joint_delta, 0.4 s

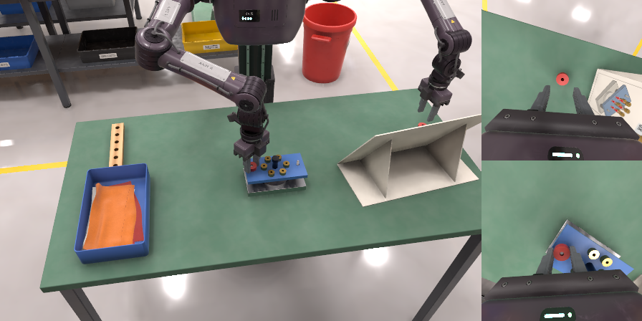R joints 81 18 -103 88 -73 -8 116, 451 -38 949, 0 0 -100, -70 71 0, 31. L joints 81 111 -114 94 -58 1 -1, 206 606 935, 0 0 -100, 96 28 0, 46. Torso joints 865. Base. Camera 1329 -88 1872, -70 1 -72, 3 100 -1

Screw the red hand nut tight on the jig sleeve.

R495500506497496496533515 B500500500
